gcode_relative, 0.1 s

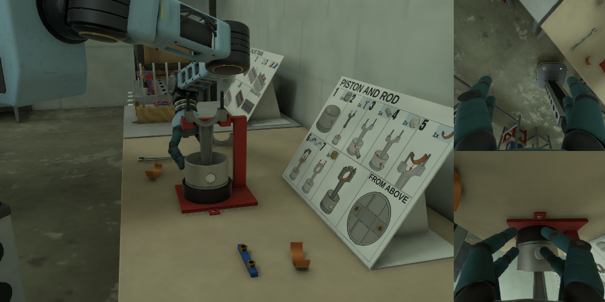R 379 -161 62, -45 -46 -77, 71 -70 0, 36, tips 19 -26 132, 19 26 131, -19 25 131, -19 -26 131. L 377 347 421, 0 0 -100, 0 -100 0, 112, tips 19 66 131, 19 -66 131, -19 -66 131, -19 66 131. Base. Camera -375 -741 416, 80 50 -33, 53 -85 0

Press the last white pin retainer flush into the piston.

T1 G91 G1 X0.0 Y0.0 Z0.0 A0.0 B0.0 C0.0 S35.7
